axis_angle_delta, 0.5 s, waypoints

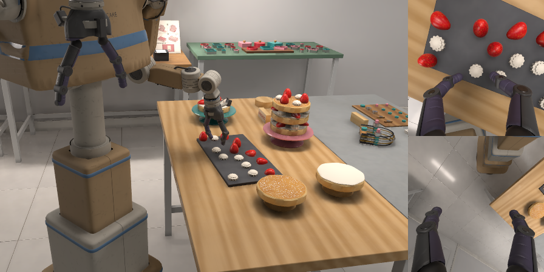R 366 -250 1300, 0 0 -100, 0 100 0, 126, tips 0 -74 146, 0 74 147. L 199 430 919, 4 19 -98, 98 -22 0, 50, tips 0 34 146, 0 -33 146. Base. Camera 960 -708 1522, -54 74 -40, 80 59 3

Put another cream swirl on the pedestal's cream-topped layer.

right position: 0.0 0.0 0.0; index: 0.0 0.0 0.0
left position: 0.0 0.1 -2.8; gripper: 4.1; thumb: 0.0 -0.5 0.0; index: 0.0 0.5 0.0
base: 0.0 0.0 0.0
